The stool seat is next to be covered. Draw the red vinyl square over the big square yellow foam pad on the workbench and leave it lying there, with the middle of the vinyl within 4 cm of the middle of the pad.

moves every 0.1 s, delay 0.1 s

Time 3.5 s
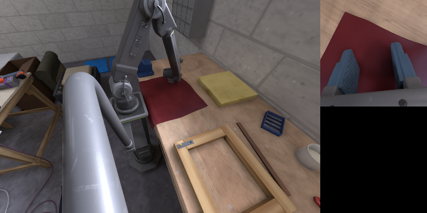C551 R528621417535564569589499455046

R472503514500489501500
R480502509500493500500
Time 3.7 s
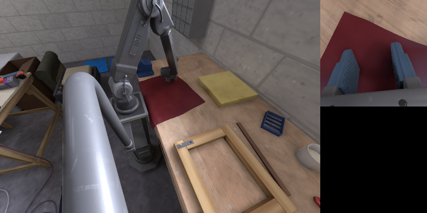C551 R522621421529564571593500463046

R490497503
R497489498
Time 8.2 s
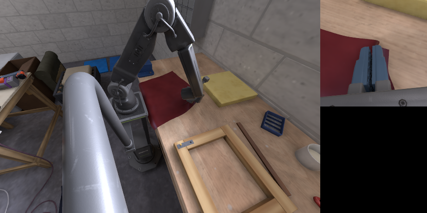C551 R558621370552564557574500432002

hold
hold
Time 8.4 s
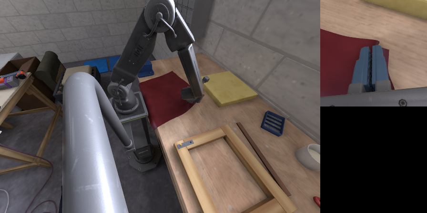C551 R558621370552564557574500432002

hold
hold
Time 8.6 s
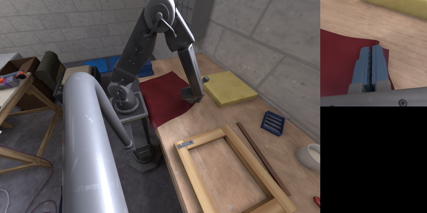C551 R558621370552564557574500432002

hold
hold
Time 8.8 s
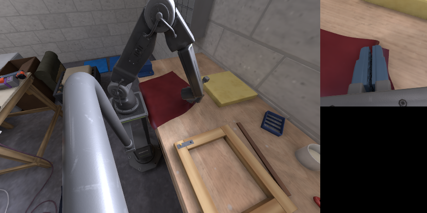C551 R558621370552564557574500432002

hold
hold
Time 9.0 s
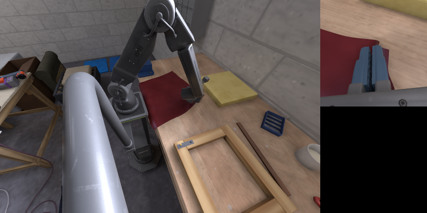C551 R558621370552564557574500432002

hold
hold
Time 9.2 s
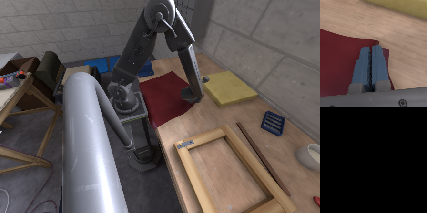C551 R558621370552564557574500432002

hold
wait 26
R502497505
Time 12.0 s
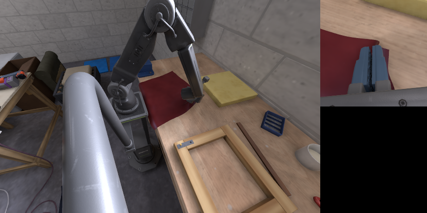C551 R558621370552564557574500432002

R505489511
R510478519500499499500
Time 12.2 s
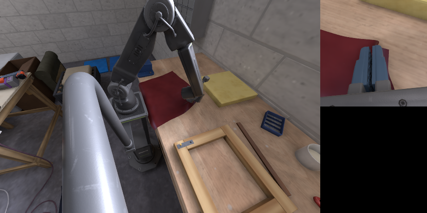C551 R559620372552564557574500432002

R513471524501498499500
R517469527
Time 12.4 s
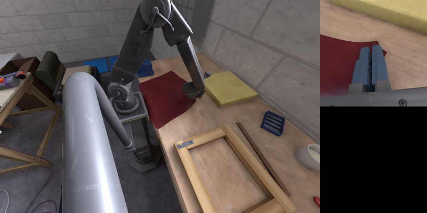C551 R561615376552564557574500433002

R520470528501499499500
R522471528501499499500
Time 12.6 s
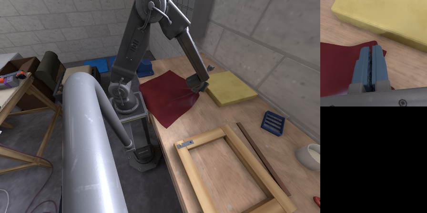C551 R564609381551563558575500434002

R524472527501499499500
R527472526501499499500
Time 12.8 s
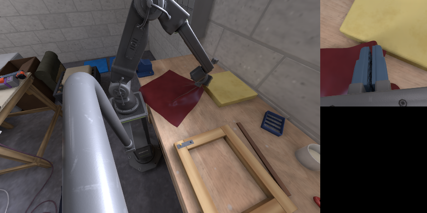C551 R569603387551562559575500434002

R529474525501500499500
R530475524502501498500
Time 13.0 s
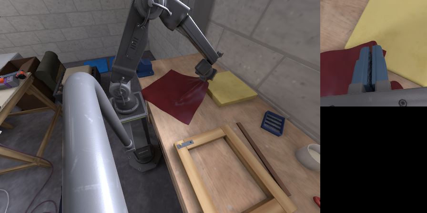C551 R575597392551562560576500435002

R532476522
R535478519502501499500
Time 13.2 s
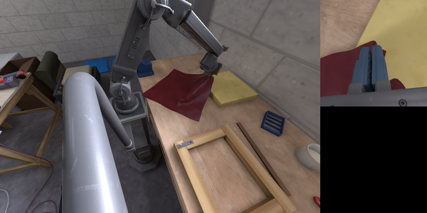C551 R581592397552560560575500434002

R538479516502502498500
R540480512502504498500
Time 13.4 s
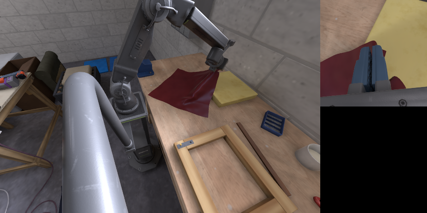C551 R589588401553559561575500434002

R541481509502505498500
R542483503502506498500
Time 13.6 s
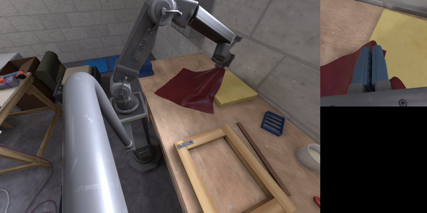C551 R597584403556558560573500432002

R543485498502506497500
R544488492502508497500
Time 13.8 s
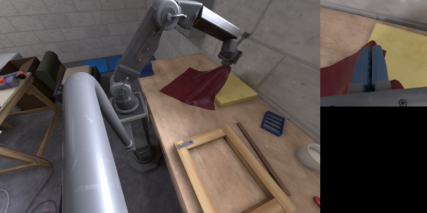C551 R606580404559556558570500429002

R544491487502509497500
R543494481503510497500
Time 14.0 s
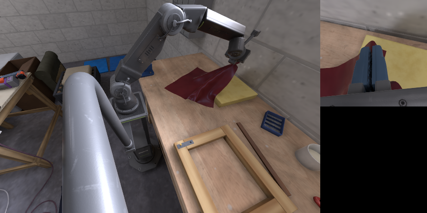C551 R615578402563555555566500425002

R541498477502510497500
R539503474502511497500
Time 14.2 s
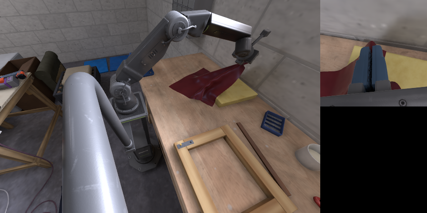C551 R624577398568552552561500421002

R536507471502512497500
R533513469501511498500
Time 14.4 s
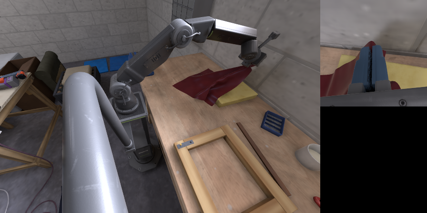C551 R632578392572550547554500416002

R530518468501510498500
R526523470500509499500
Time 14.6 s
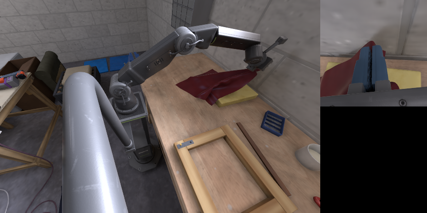C551 R639581386576549542548500412002

R523527471500509499500
R519531473500508499500
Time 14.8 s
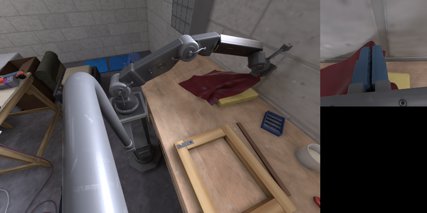C551 R644586379579549537542500409002

R517534473500506500500
R514535475500505501500
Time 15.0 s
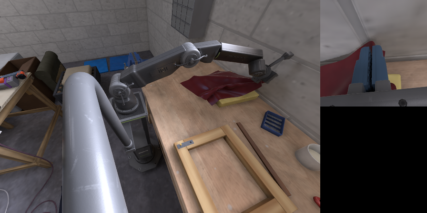C551 R648593374581549533537500407002

R512535478499504501500
R509529483499503500500
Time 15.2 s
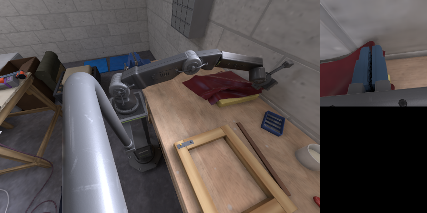C551 R651600369582549530534501406002

R506522488500502500500
R503511494500501500500
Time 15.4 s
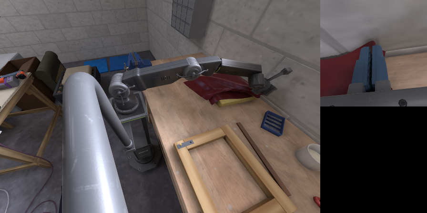C551 R652606366582550528533500405002

R501504497
hold
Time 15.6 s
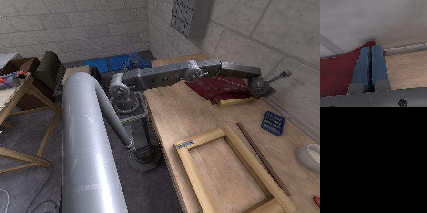C551 R653608364582550528532500405002

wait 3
R500500500500500500528
hold
hold
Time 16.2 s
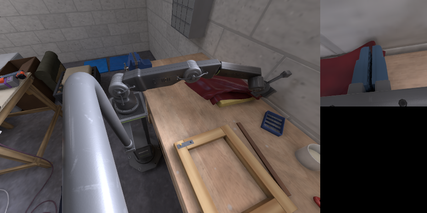C551 R653608364582550528532500405002

hold
hold
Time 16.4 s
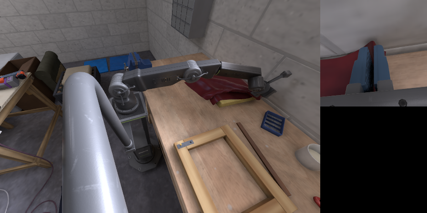C551 R653608364582550528532500405015

hold
hold
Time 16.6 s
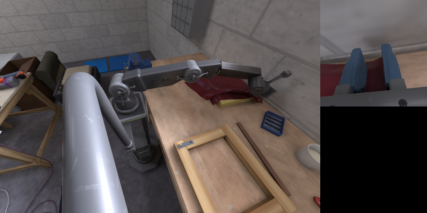C551 R653608364582550528532500405028

hold
R498497500500500501516
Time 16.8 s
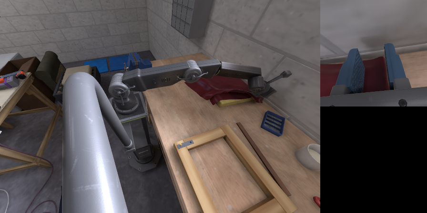C551 R653608364582550528532500405030

R496492500
R490484498499499502500
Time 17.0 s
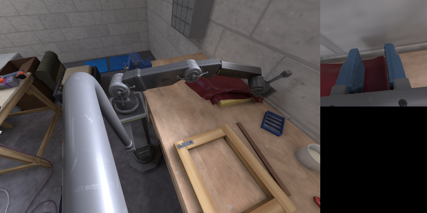C551 R652607364582550528532500405030

R482477497499499503500
R472472495498499505500
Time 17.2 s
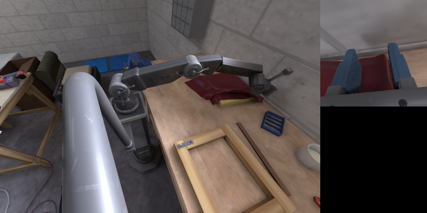C551 R650603364581552528533500406043

R462473494498499506500
R454478493498499506500
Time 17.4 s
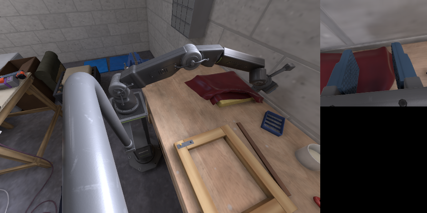C551 R643597363579555528533500406046

R450485493498499506500
R448491494497499507500
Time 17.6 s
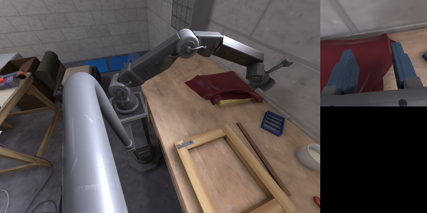C551 R633593361576558528534500406046

R447495494497498507500
R446499494498498506500
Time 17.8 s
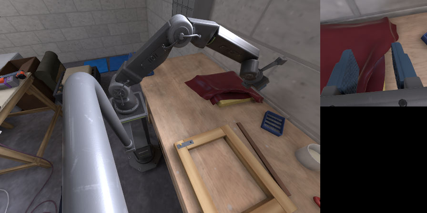C551 R623591360573562527535500406046

R446503493498499506500
R449506494498499506500
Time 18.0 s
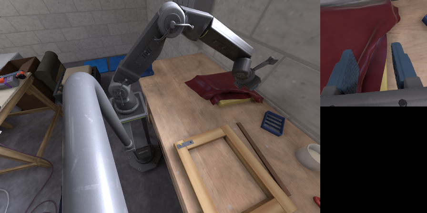C551 R611591359571565527536500407046

R454507495498499506500
R463506495498499505500
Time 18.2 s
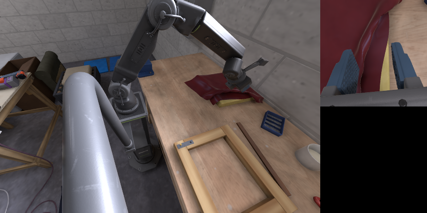C551 R601592358568568526536500407046

R474505496499499504500
R485503498
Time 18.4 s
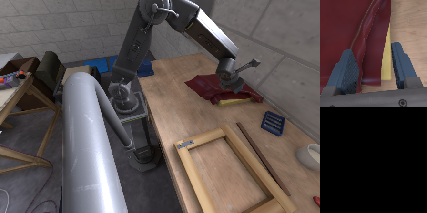C551 R594593357566571526537500407046

hold
R499501500
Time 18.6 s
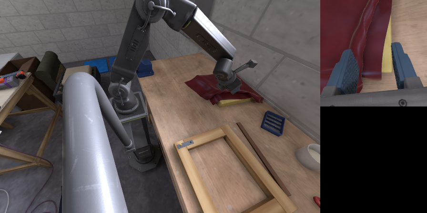C551 R591594356565572526537500407046

hold
hold
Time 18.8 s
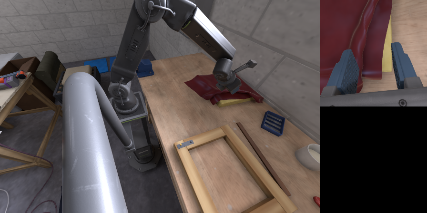C551 R591594356565572526537500407046

R501505499
R502511498
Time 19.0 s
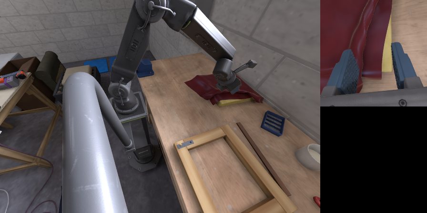C551 R591594356565572526537500407046

R503519497
R504524497
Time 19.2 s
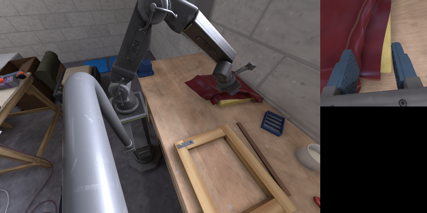C551 R592597356565572526537500407046

R504527498
R503526500
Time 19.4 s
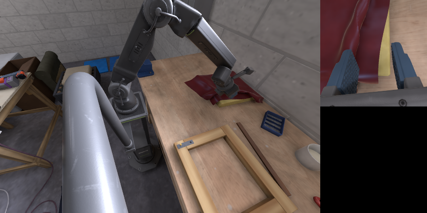C551 R593603355565572526537500407046

R501521502
R500515505499500500500
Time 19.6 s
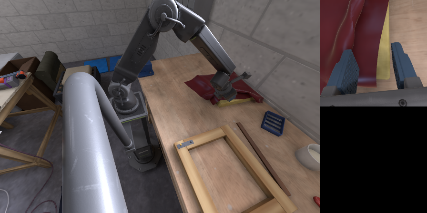C551 R593608356565572526537500407046

R498510509
R496506512
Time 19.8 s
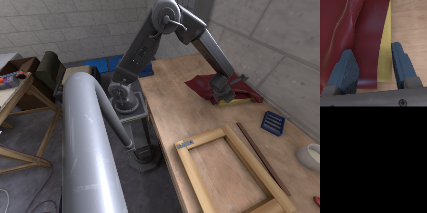C551 R593611357565572526537500407046

R496506509
R498507505
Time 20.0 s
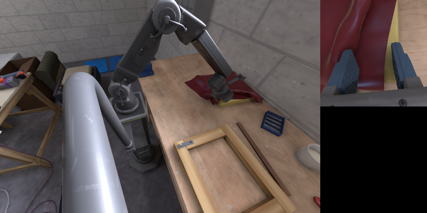C551 R592612359565572525537500407046

R499506502
hold
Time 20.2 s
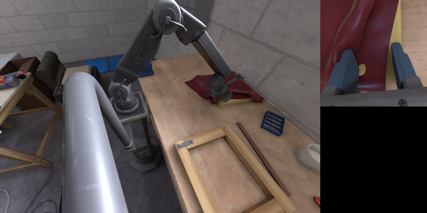C551 R592613360565572525537499407046

hold
R499503502500500501460
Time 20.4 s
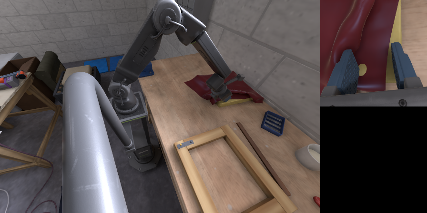C551 R592613360565572525537499407046

R499503502500500501460
R500503501500500500460
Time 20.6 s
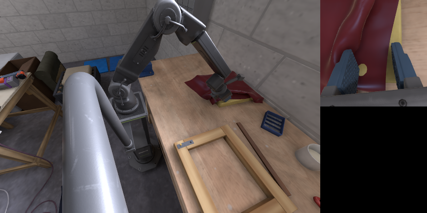C551 R592613360565572525537499407046

R500503501
R499503501501499501460
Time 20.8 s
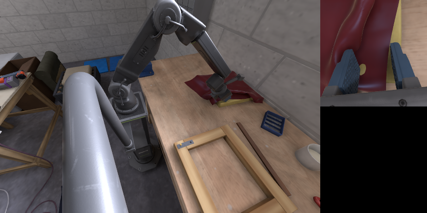C551 R592613360565572525537499407040

R500503501500499501490
R500503500500500500490
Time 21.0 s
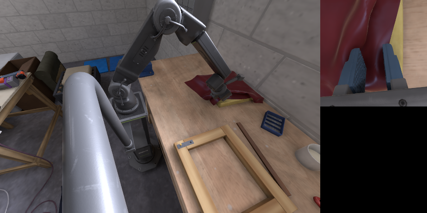C551 R592613360564572526537500407022

R500502500500500500491
hold
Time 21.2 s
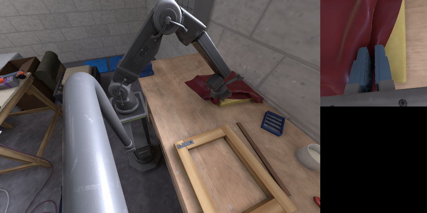C551 R592613360565572526537500407007

R500502499500500500494
hold
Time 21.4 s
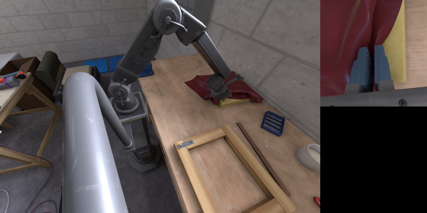C551 R592613360564572527538500407003

R500502498499501500495
hold
